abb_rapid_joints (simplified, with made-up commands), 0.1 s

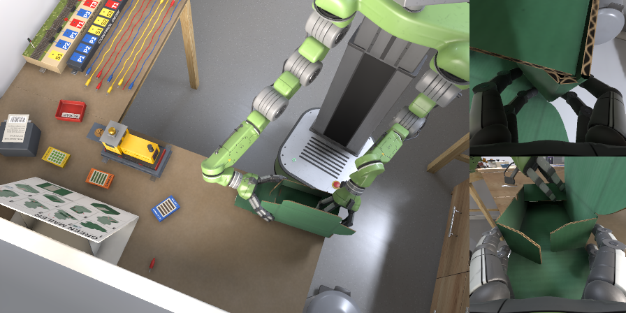R joints 10 32 30 17 122 -138 35, 568 -59 849, -21 94 -28, 98 22 0, 126, tips 19 -77 145, 18 76 145, -18 77 145, -18 -77 145. L joints -10 -40 67 89 18 -85 -35, 549 145 868, 71 -1 -70, -25 93 -26, 80, tips 18 48 147, 18 -48 146, -18 -25 147, -18 24 147. Torso joints 617. Base. Camera 1019 27 2281, -33 -19 -92, -55 84 2
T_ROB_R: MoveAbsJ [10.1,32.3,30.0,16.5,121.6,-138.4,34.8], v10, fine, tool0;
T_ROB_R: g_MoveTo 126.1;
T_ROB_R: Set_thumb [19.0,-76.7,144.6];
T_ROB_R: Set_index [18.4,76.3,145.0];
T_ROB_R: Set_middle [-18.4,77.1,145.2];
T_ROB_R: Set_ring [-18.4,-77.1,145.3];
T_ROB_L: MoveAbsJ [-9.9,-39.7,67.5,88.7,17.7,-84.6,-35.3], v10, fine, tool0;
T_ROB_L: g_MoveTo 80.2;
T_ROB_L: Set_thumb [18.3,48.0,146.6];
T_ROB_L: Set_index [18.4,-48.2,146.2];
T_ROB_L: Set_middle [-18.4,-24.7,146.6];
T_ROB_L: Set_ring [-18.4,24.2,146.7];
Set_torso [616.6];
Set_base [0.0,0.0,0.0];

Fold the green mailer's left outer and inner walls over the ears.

T_ROB_R: MoveAbsJ [10.1,32.7,29.7,16.2,121.6,-138.7,34.9], v20, fine, tool0;
T_ROB_R: g_MoveTo 122.0;
T_ROB_R: Set_thumb [19.2,-74.6,145.3];
T_ROB_R: Set_index [18.4,68.4,147.8];
T_ROB_R: Set_middle [-18.4,77.0,145.3];
T_ROB_R: Set_ring [-18.4,-76.8,145.5];
T_ROB_L: MoveAbsJ [-14.0,-38.8,66.1,88.0,8.9,-84.8,-34.2], v200, fine, tool0;
T_ROB_L: g_MoveTo 79.5;
T_ROB_L: Set_thumb [18.3,48.2,146.5];
T_ROB_L: Set_index [18.4,-47.4,146.8];
T_ROB_L: Set_middle [-18.4,-25.7,146.6];
T_ROB_L: Set_ring [-18.4,19.2,146.7];
Set_base [-0.1,0.0,0.0];
